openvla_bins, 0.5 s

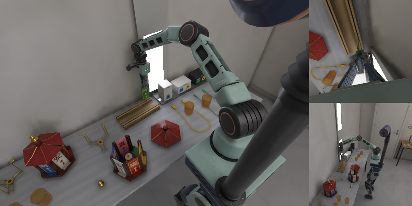R -66 -113 1113, 6 69 72, -60 -55 58, 2. Base. Camera 873, -7 -70 -71

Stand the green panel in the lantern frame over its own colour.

119 105 41 129 151 151 0 128 128 128
